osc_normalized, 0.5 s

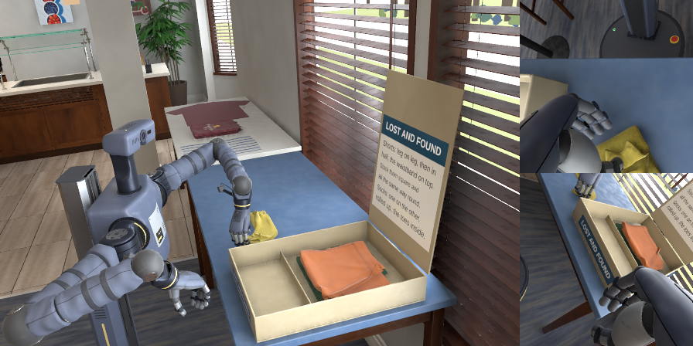R 273 -382 178, 0 0 -100, 61 79 0, 26, tips 15 26 124, 21 67 125, 4 68 125, -12 67 122, -28 70 109. L 392 177 53, 26 39 -88, 50 73 47, 40, tips 15 -19 124, 21 -74 125, 4 -74 125, -12 -75 122, -28 -77 109. Base. Camera 525 -1356 938, -3 93 -38, 100 0 -9

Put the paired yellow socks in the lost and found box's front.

[0.000, 0.000, 0.000, 0.000, 0.000, 0.000, 0.45, 0.000, 0.000, 0.000, 0.000, 0.000, 0.000, 0.000, 0.000, 0.000, 0.000, 0.000, 0.000, 0.000, 0.000, 0.000, 0.007, 0.035, -0.105, 0.125, -0.081, 0.002, 0.16, 0.000, 0.000, 0.000, 0.000, 0.000, 0.000, 0.000, 0.000, 0.000, 0.000, 0.000, 0.000, 0.000, 0.000, 0.000, 0.000, 0.000, 0.000]
